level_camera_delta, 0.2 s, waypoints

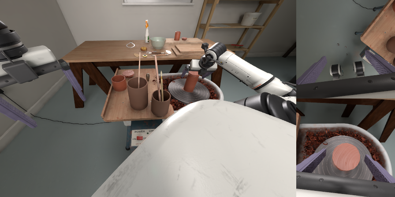R 308 364 595, 7 81 59, 99 0 -12, 128. L -279 240 201, 0 100 0, 66 0 75, 128. Camera 436, 0 70 72, 100 0 0

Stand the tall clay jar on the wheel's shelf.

R501524500500500500500 L500500500
